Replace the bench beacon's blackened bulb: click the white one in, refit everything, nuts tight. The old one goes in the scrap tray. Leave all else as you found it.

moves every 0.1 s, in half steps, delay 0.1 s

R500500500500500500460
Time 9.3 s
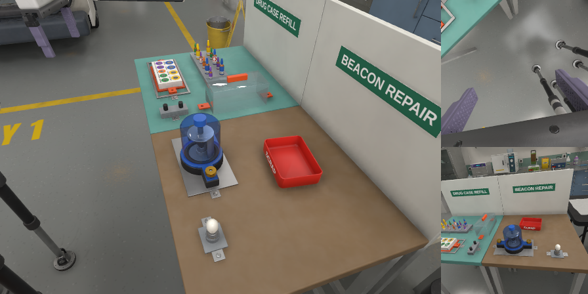C542 R399571423507600502488503401110e316545450

R512502498500504500460
R533506493500510500460e542496520
R559510486500518502460e572492532
R579512481500524502460e601496542
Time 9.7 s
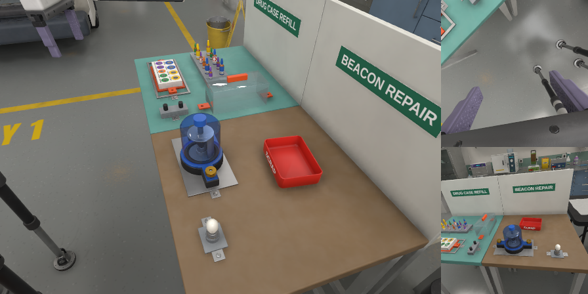C542 R404572422507600501483503402087e320544452

R590514480502528502460e612494538
R594514479502528502467
R596514477500528502500
R596514477500530500500
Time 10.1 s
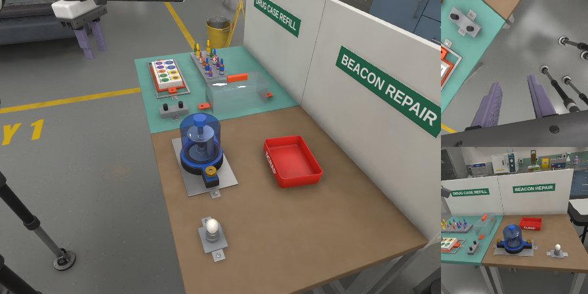C542 R423574418504600501463502407033e343542459

R596516479500530500500
R596516479502530502500
R598514479502530502500
R598514479500528500500
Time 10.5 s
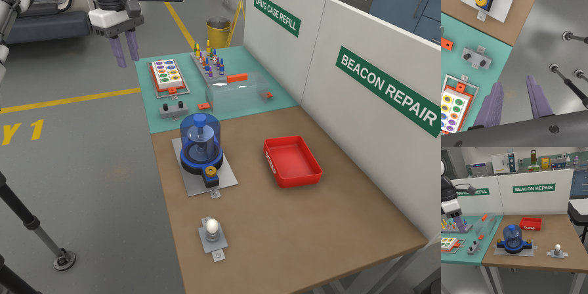C542 R444578413502600500443501418033e366540459

R596518479500528500500
R594522479500530500500
R592528480500530500500
R585534484500528500500
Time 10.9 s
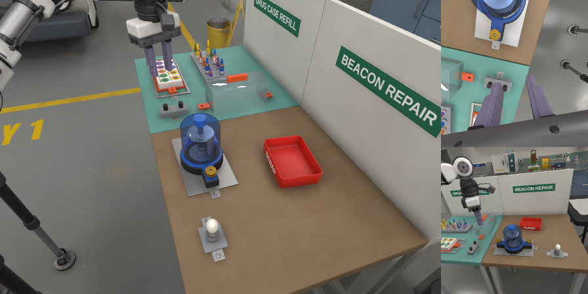C542 R467583408501600499425500434033e392544454

R568532487502524500500
R550526491502518500500
R531516494500510500500
R512508498
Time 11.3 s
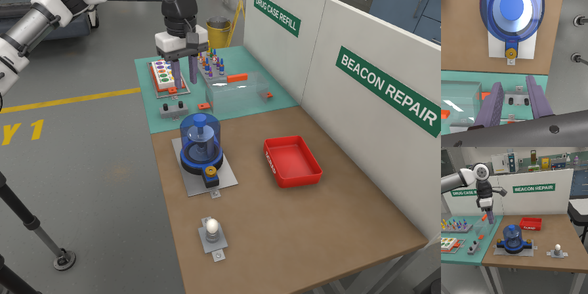C542 R479588406499600500417499445033e403547450

hold
hold
R500502500
R503518496
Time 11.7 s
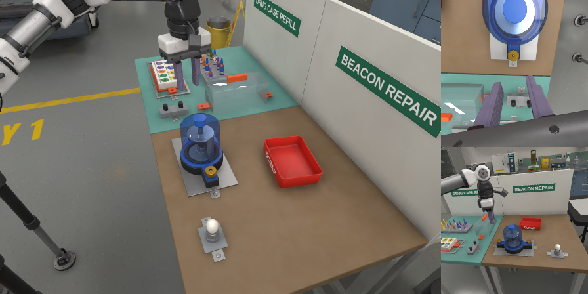C542 R479589406500600500417500445033e403547450

R503540492
R505564491
R505580491
R503588494500502500500
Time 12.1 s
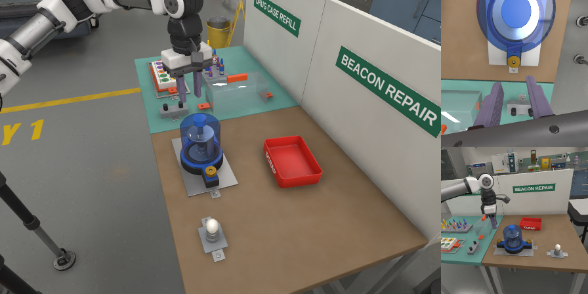C542 R480599404500600500417500445033e404551451

R500586500
R500572502
R500556500
R500538498
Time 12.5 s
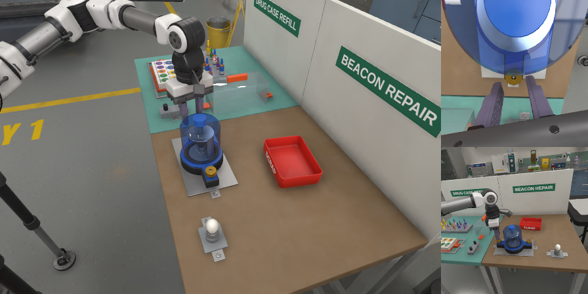C542 R480617404500600500416500445033e406560453

R498526500
R500512500
R500504500
hold
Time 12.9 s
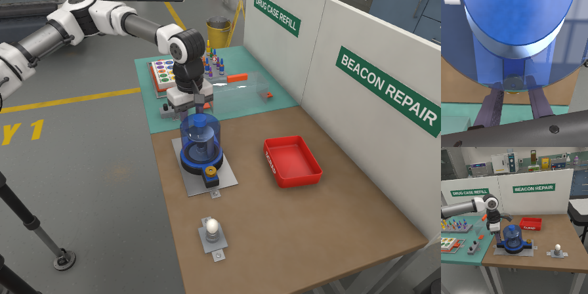C542 R480621404500600500416500445033e406562454

R500500500500500500487
hold
hold
hold
hold
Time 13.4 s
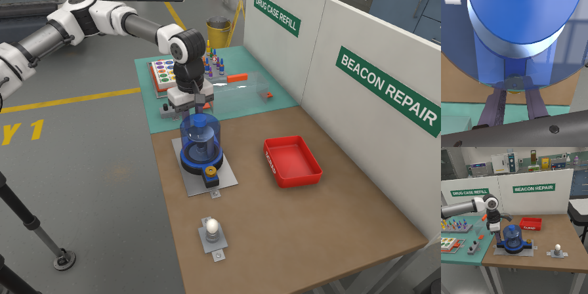C542 R481621404500600500416500445026e406562454

hold
R496500497500456500490
R496500499500412500500
R496500497500394500500
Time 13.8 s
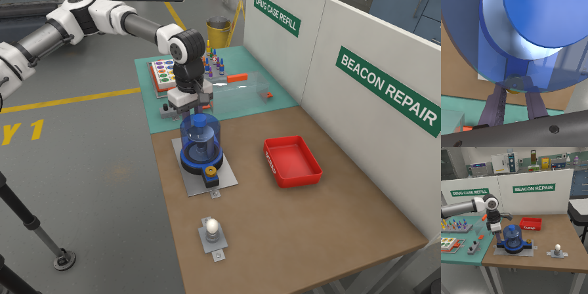C542 R480621404500600501430501429025e406561454

R498500498498392500500
R498500498498390500500
R498498498498390500500
R500498498500392500500
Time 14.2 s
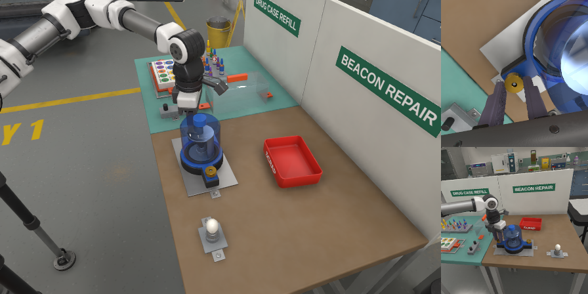C542 R480621404500600500503500400025e405556453

R500500498500394500500e502500498
R500500498500394498500e502506500
R500504500500392498504
R500500502500416500500e500494498
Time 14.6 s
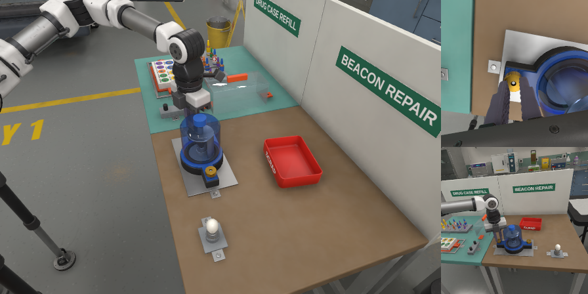C542 R480621403500600500573500432015e405554452

R502500502500460500500
hold
R500500500
hold
R500500500500500500514
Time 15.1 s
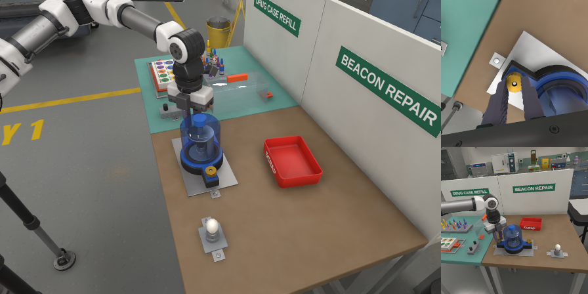C542 R480621404500600500589500455019e405553452

hold
hold
hold
R500502500
R502506502
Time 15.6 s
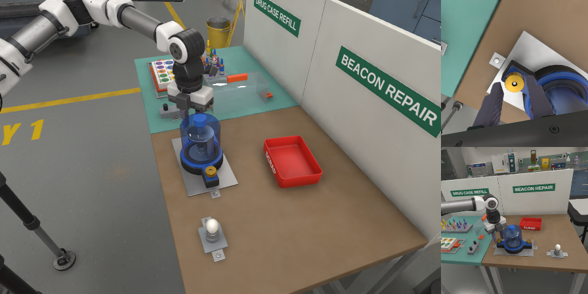C542 R480621404500600500589500455033e405553452

R502508502500500500486
hold
R500502500
hold
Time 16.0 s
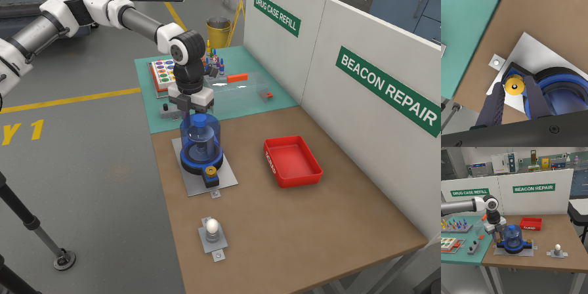C542 R480622404500600500589500455026e405554452

hold
hold
hold
R500502500500500500490
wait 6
R500500500500458500500
R500500500500416500500e500506502
R500500500500400500500
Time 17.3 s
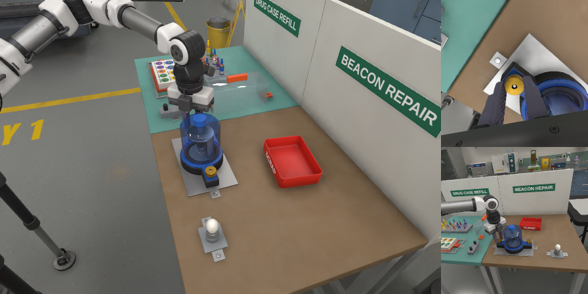C542 R480622404500600500599500484025e405554452

R500500500500400498500e500494498
R500500500500400498500
R500500500500406498510
R500500500500442498508
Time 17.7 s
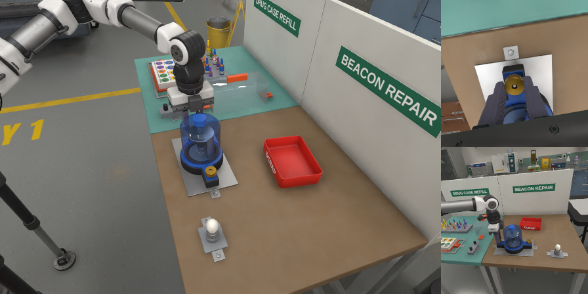C542 R480622404500600500588500547025e405552451

R500500500500478500500
hold
hold
hold
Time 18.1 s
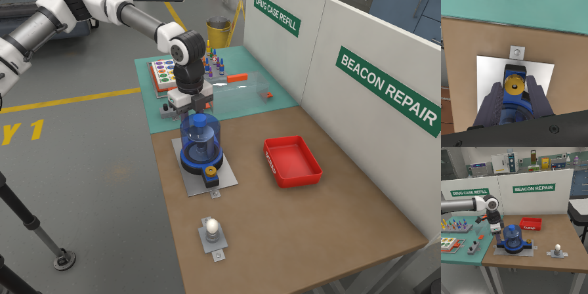C542 R480622404500600500579500562033e405550450

R500500502500508498500
R500500500500548500500
R500500500500588500500
R500502500500608502500
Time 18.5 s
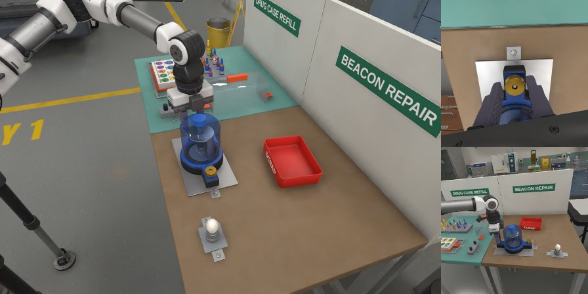C542 R480622404500600500591500541033e405551451

R500500500500612502500
R500500498500612500500
R500500498500612500500
R500500500500612500500
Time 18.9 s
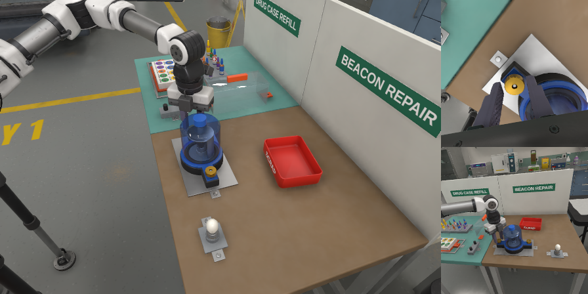C542 R480622404500600500592500461033e405556453

R500500500500612500500
R500500500500612500500e503528506
R500500500500612502500
R500500500500612502500
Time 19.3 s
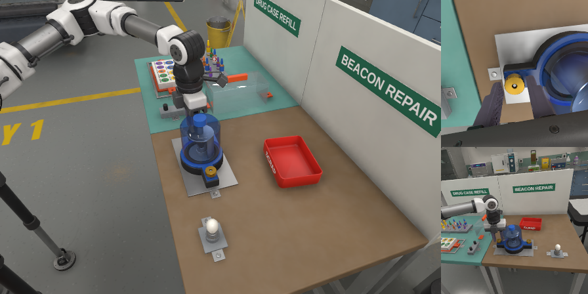C542 R480622404500600500523500403033e406563454

R500502500500612500500
R500500500500612500500
R500500500500612500500
R500500498500612500500
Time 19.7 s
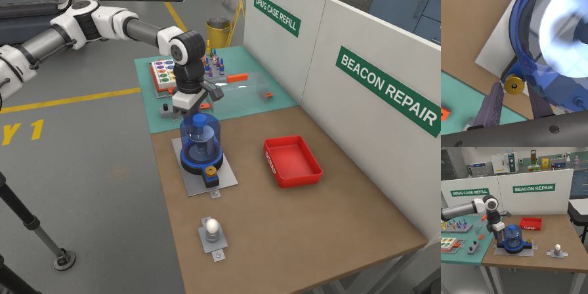C542 R480622404500600500452500412033e406566455

R500500500500612500500
R500500500500612500500
R500500500502612500500e504520501
R500500500502612502500
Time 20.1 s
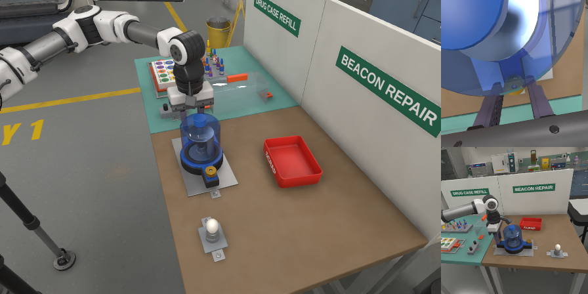C542 R480622404500600500401500487033e407570455

R500502500500612502500
R500500500500612500500
R500500500500612500500
R500500500500612502500
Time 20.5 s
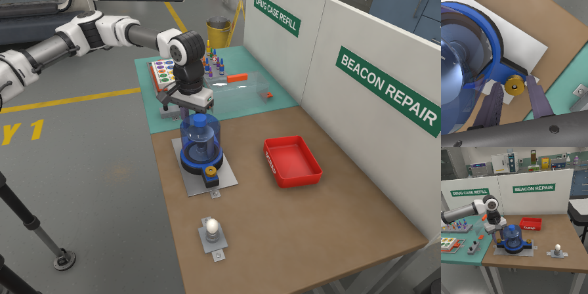C542 R480622404500600500417500556033e407572455

R500500500500606502500
R500500500500566500500
R500500500500524500500
hold
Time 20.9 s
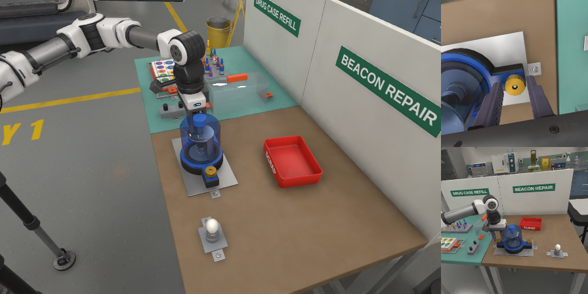C542 R480622404500600500464500593033e407574455

R500500500500500500486
hold
hold
hold
hold
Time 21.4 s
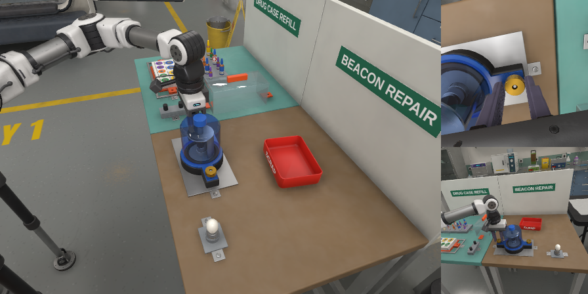C542 R480622404500600500465500594026e407574455

hold
hold
R500500500500500500490
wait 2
R500500500500454500500
R500500500500406500500
R500500500500388498500e498492500
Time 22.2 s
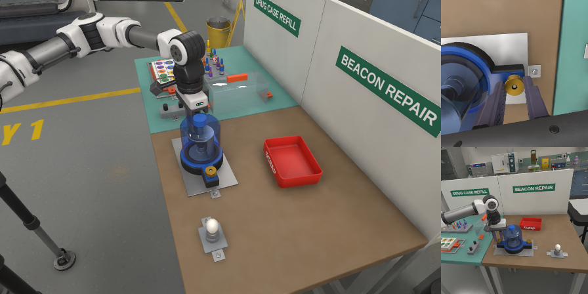C542 R480622404500600500444500583026e407574455

R500500500500388498500
R500500500500388500500
R500500500500388500500
R500500500500388498500
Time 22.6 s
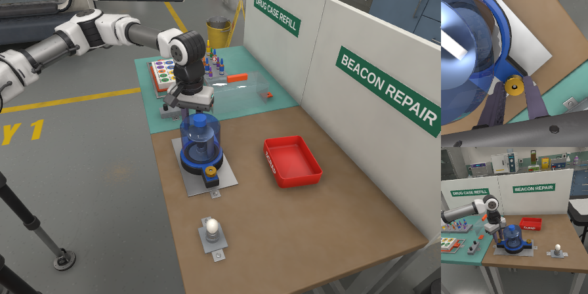C542 R480622404500600500401500515026e407571455

R500500500500388498500
R500500500500388498500e498490500
R500500500500388498500
R500500500500388498500
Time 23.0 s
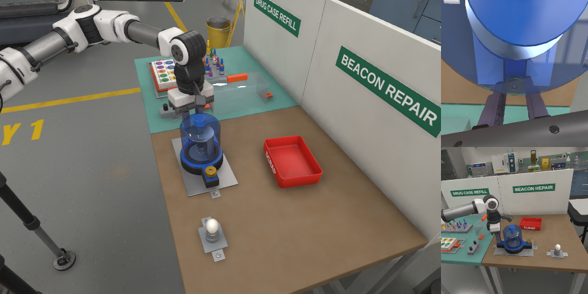C542 R480622404499600500430499429026e407568455

R498500500500388498500
R498500500502388500500
R498500500502388500500
R498500500502388500500
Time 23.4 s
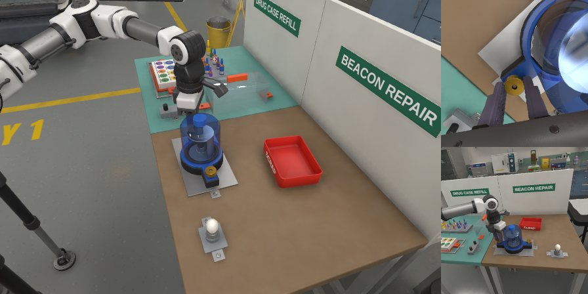C542 R481622404500600499495499400026e406565454

R498500500502388500500e498484498
R498500500500388500500
R498500500500388500500
R498500500500388500500
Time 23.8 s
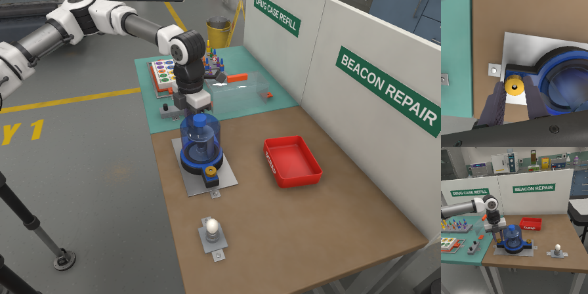C542 R480622404500600500571500429026e406561454

R500500500500388500500
R500500500500388500500
R500500500500388498500
R500500500500388498500
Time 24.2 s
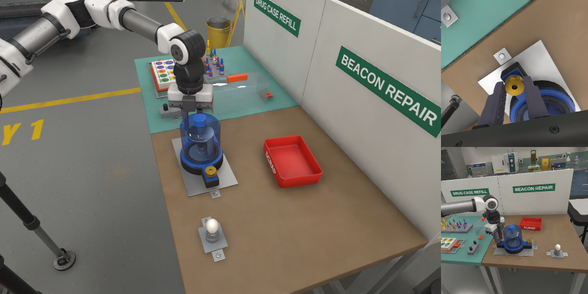C542 R480622404500600500600500505026e405556452

R500500500500394500510
R500500500500434500507
R500500500502476498500
hold
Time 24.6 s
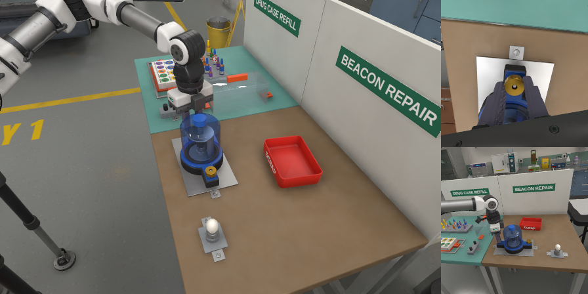C542 R480622404500600500579500561026e404550451

R500500500500500500500
hold
R500500500500508500500
R500500500500548500500
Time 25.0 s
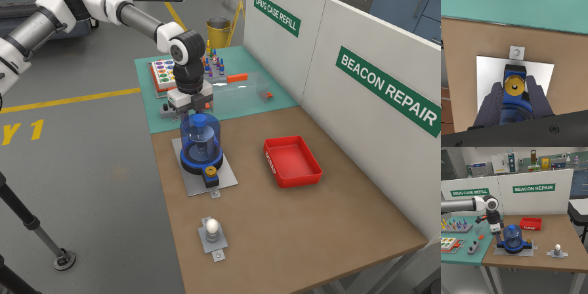C542 R480622404500600500579500561033e404550450

R500500500500588500500e503530510
R500500500500608500500
R500500500500612500500
R500500500500612502500
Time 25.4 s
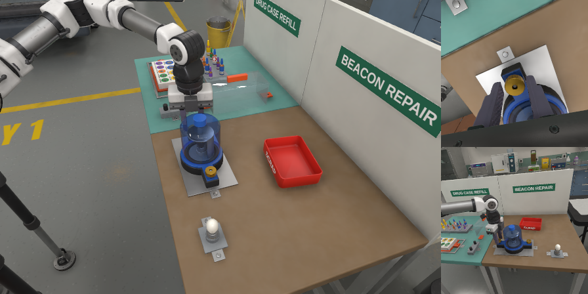C542 R480622404500600500600500501033e405555452

R502500500500612500500
R500500500500612500500
R498500498502612500500
R500500500502612500500
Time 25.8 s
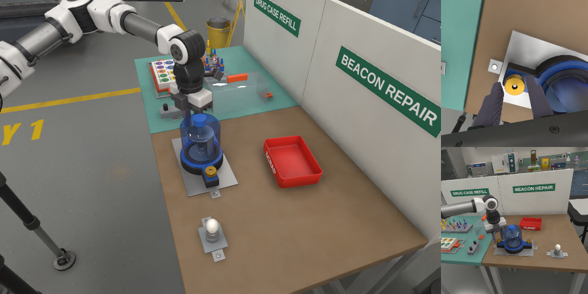C542 R480622404500600500568500427033e405560454

R500500498500612502500
R500500500500612502500
R500502500500612500500e503526505
R500502500500612500500
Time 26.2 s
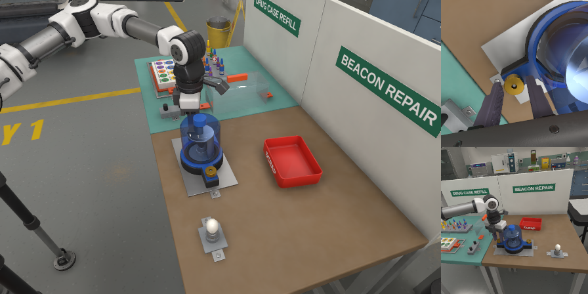C542 R480622404500600500492500400033e406564454

R500500500500612500500
R500500500500612502500
R500500500500612502500
R500500500500612500500
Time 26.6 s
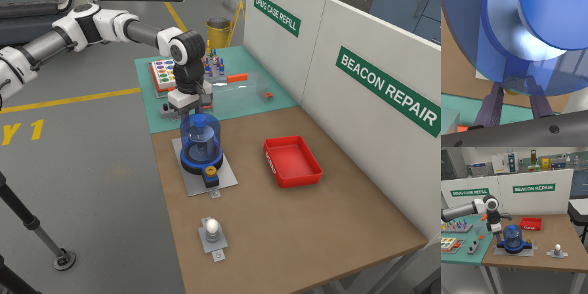C542 R480622404500600500421500439033e407568455

R500500500500612500500
R500500500500612502500
R500500500500612502500
R500500500500612500500e502516500
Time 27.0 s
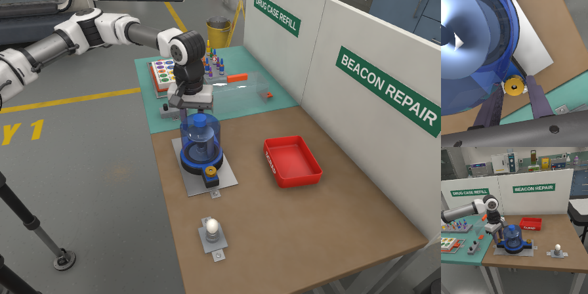C542 R480622404500600500402500518033e407571455

R500500500500612500500
R500502500500612500500
R500500500500604500500
R500500500500566500500
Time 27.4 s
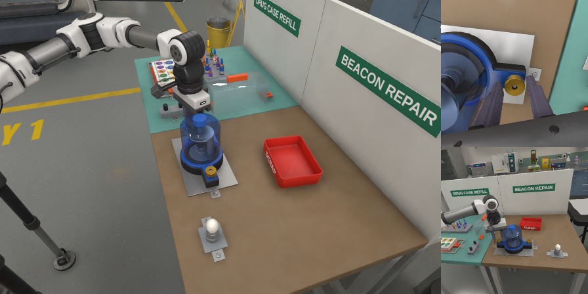C542 R480622404500600500447500585033e407574455

R500500500502524500500
R500500500502504500500
R500500500500500500487
hold
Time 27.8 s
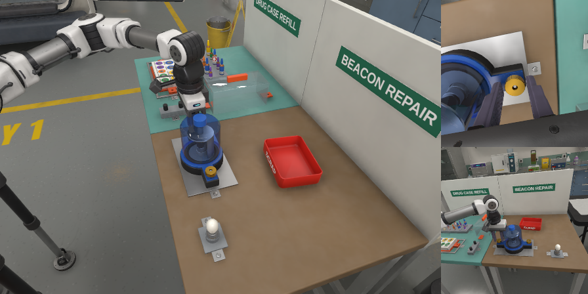C542 R480622404500600501465499594033e407574455

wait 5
R500500500500500500490
hold
hold
R500500500500454500500
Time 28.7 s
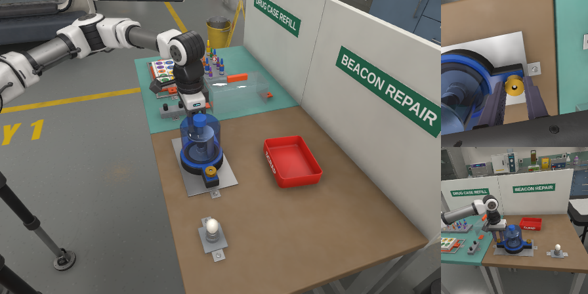C542 R480622404500600500465500594025e407574455

R500500500500408500500
R500500500500390500500e500494500
R500500500500388500500
R500500500500388498500
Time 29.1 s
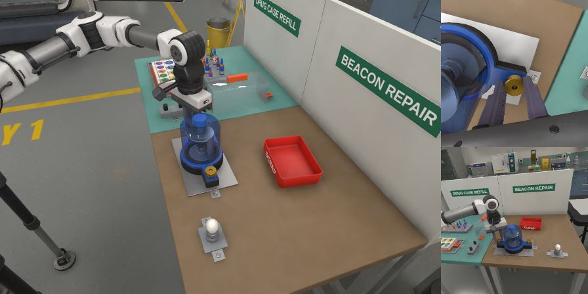C542 R480622404500600500416500554025e408573455

R500500500500388498500
R500500500500388498500
R500500500500388500500
R500500500500388498500
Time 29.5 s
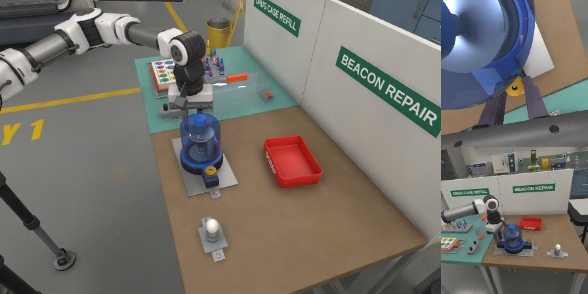C542 R480622404500600500401500484025e407570455

R500500500500386498500
R498500500500386498500
R498500500500388498500
R498500500500388500500
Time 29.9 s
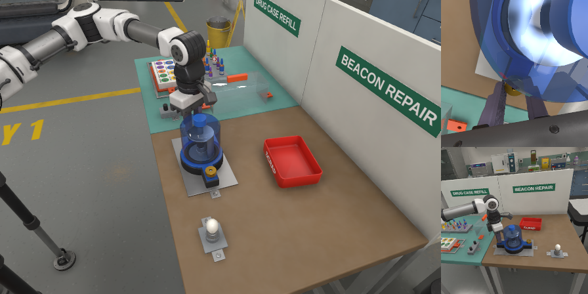C542 R481622404500600500455500410025e406566455

R498500500500388500500e498488498
R498500500500388500500
R498500500500388500500
R498500500500388500500
